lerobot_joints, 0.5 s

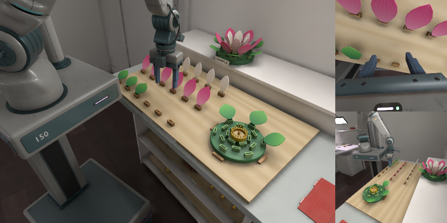R joints -40 38 29 122 -38 32 2, 246 371 111, 1 -4 -100, 99 10 1, 65. Torso joints 572. Base. Camera 689 -186 549, -48 61 -63, 79 61 -2
{"j1.pos": -40.2, "j2.pos": 37.5, "j3.pos": 29.1, "j4.pos": 121.8, "j5.pos": -37.9, "j6.pos": 32.1, "j7.pos": 2.1, "grip.pos": 59, "t1.pos": 571.9, "forward.pos": 0.0, "left.pos": 0.0, "turn_left.pos": 0.0}

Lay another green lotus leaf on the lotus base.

{"j1.pos": -59.2, "j2.pos": 35.0, "j3.pos": 22.0, "j4.pos": 129.9, "j5.pos": -34.0, "j6.pos": 23.7, "j7.pos": 31.6, "grip.pos": 59, "t1.pos": 571.8, "forward.pos": 0.2, "left.pos": 0.0, "turn_left.pos": 0.0}
